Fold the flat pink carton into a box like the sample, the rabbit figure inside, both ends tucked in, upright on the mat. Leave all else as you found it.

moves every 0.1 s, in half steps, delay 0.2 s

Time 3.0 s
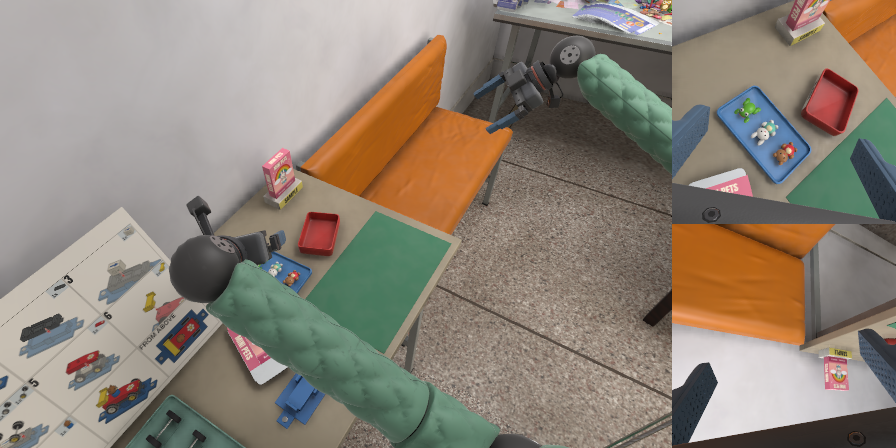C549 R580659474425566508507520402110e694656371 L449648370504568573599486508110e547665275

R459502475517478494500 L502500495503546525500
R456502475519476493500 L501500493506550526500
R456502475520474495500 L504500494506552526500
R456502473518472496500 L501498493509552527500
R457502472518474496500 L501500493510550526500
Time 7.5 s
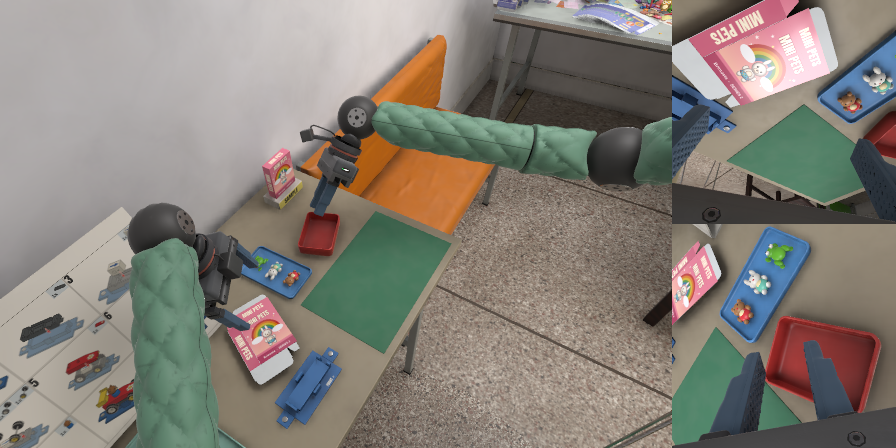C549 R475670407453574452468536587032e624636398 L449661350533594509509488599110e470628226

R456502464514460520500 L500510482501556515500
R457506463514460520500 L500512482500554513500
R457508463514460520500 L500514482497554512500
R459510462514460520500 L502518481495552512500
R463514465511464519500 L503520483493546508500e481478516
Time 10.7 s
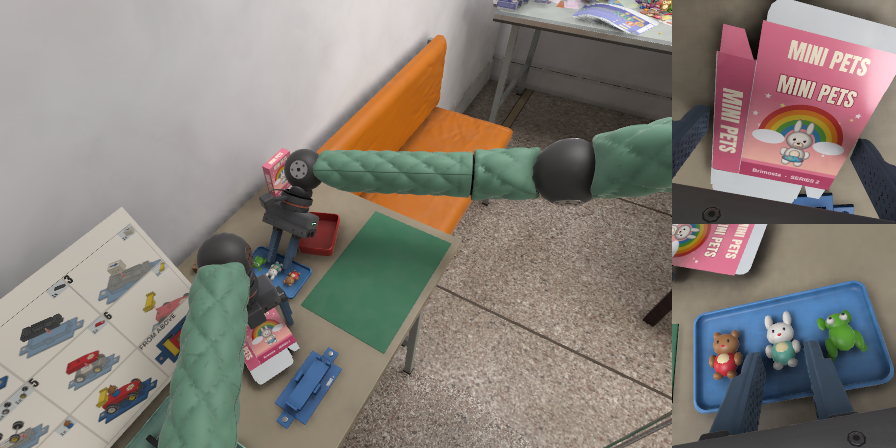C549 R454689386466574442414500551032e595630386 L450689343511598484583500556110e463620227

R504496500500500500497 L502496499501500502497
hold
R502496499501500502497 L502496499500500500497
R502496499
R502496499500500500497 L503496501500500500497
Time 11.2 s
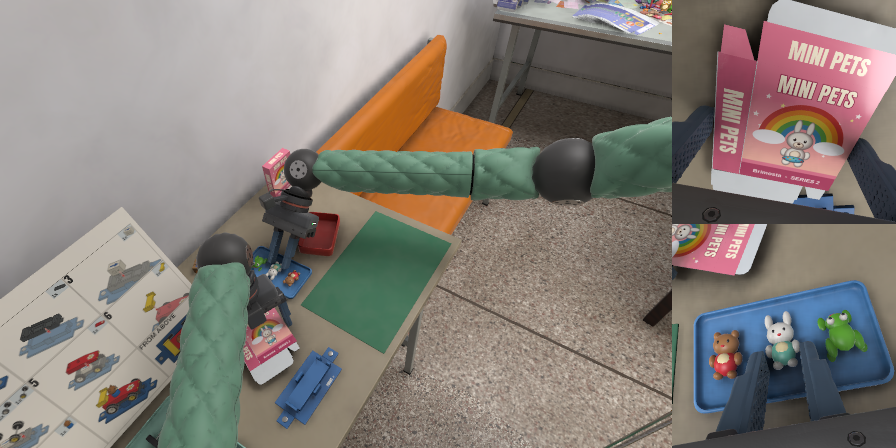C549 R454689386466574442414500551023e594630386 L450689343510598484583500556101e463620227

hold
R504496500500502500497
R504496500
hold
hold
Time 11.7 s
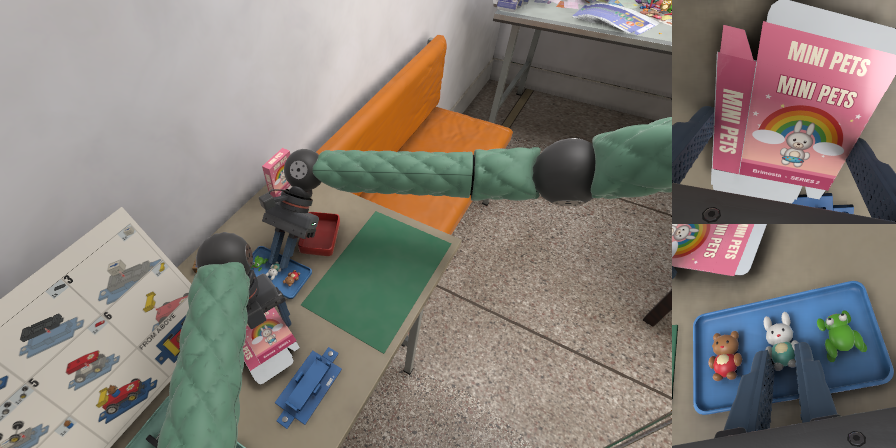C549 R454689386465574442414500551018e595630386 L450689343510598484583500556101e463620227

R502490499 L502494499503500496500
R502484499 L502492499506500490500
R504476500 L502490499508500489500
R504470500 L504492498506500490500
R503466501e484480508 L504496498501500497497
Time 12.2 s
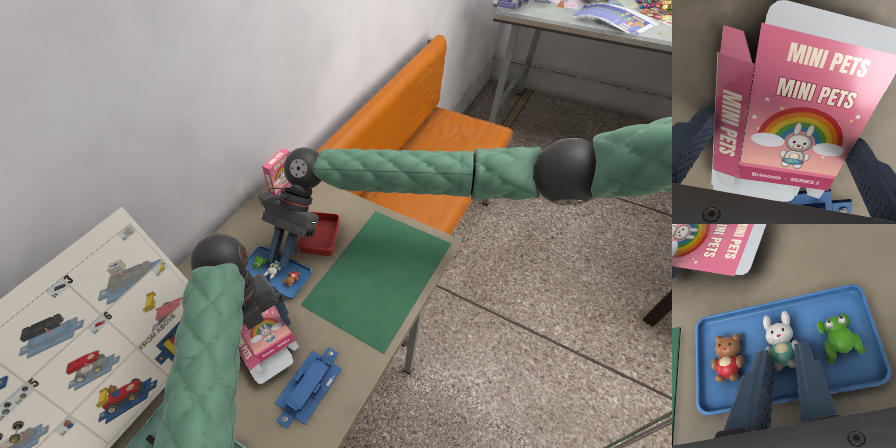C549 R453687386465574442414500551018e595630386 L450688343515598487583495556100e463620226

R502466499 L502502499495500507500
R503470501 L503504501493500512500
R504478498498498501500 L502506499493500512500
R502484499 L502502499495500507497
hold
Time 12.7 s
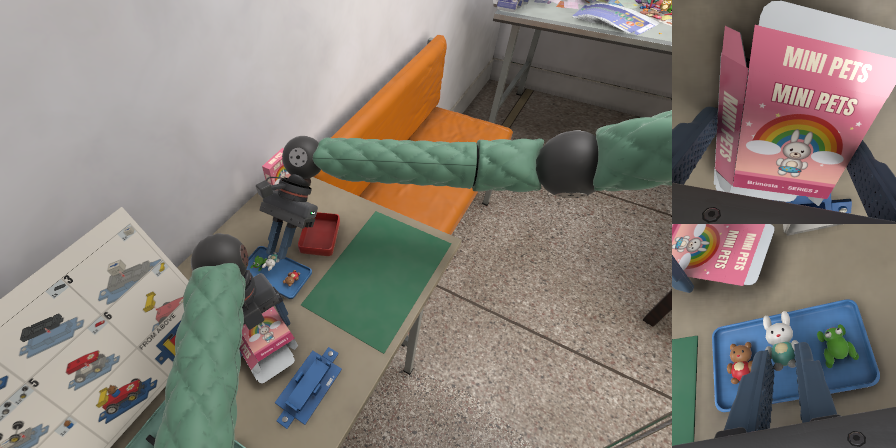C549 R454680386465574442414500551018e596629389 L450688343512598486583498556097e463620226

L502496499501500502497
hold
L503496501500500500497
hold
L503496501500500500497
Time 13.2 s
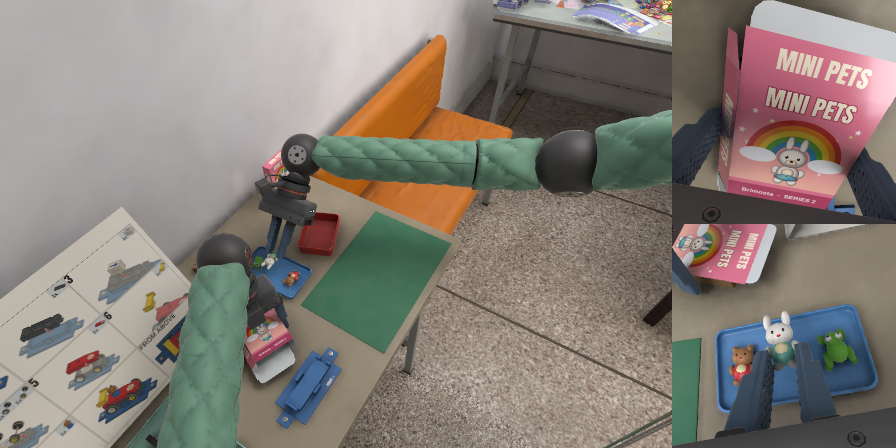C549 R454679386466573441414500551018e596628389 L450689343510598484583500556088e463620226

hold
L502496499500500500497
hold
L504496498500500500497
hold
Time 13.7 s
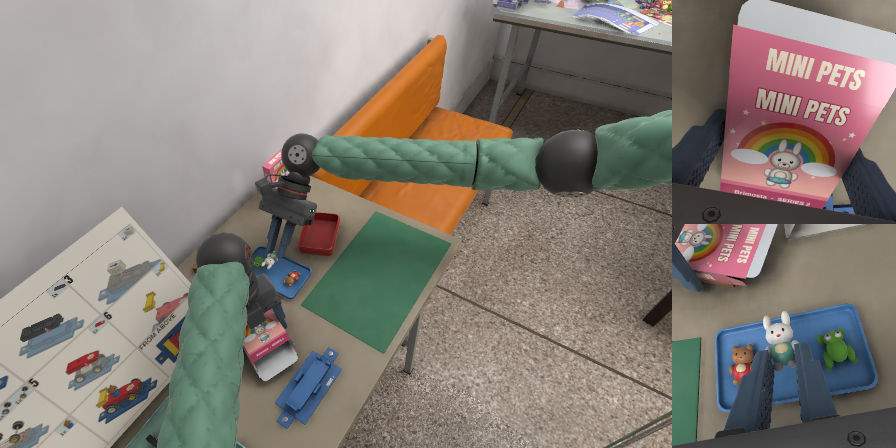C549 R454679386466573441414500551018e596628389 L450689343511598484583500556082e463620227

L503496501501500502497
hold
hold
hold
R504490500500502500500 L502486499
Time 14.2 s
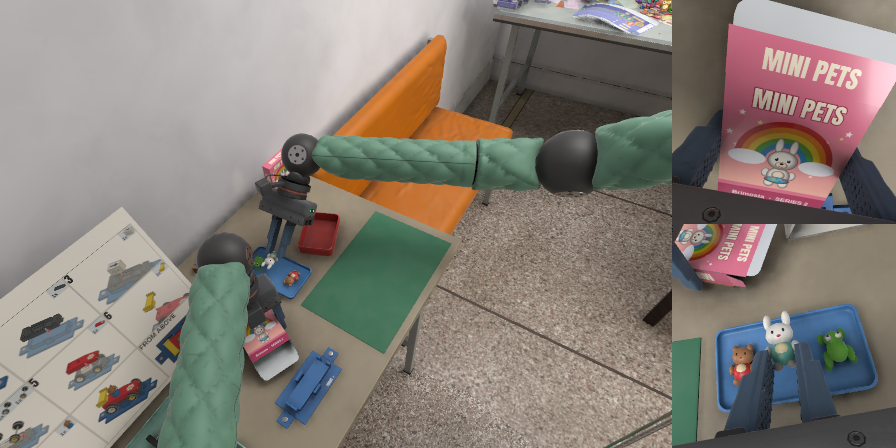C549 R454679386466573441414500551018e596628389 L450689343510598484583500556078e463620227

R505480502500504500500 L502472499
R515468508499510498500 L502450499
R530458516497518495500 L505436502500498500500
R554452529496532491500 L519436522502490499500
R574450537494546487500 L537446544504478498500
R587456542496552487500 L553458568505468497500
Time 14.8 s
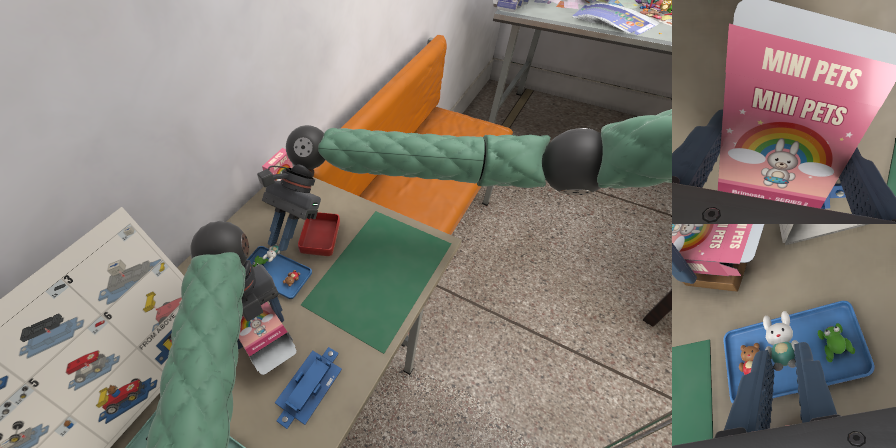C549 R456673388463574444418502557018e602630392 L450680343510598485583500556078e461617226

R594460541498552487500 L560466582507460496500
R593464535499548489500 L565476588505458497500e535540576
R590466530501546493500 L566478590505458497500e539540584
R587468524503540496500 L567482592504458498500e540536587
R588470521504536498500 L567484592504458498500
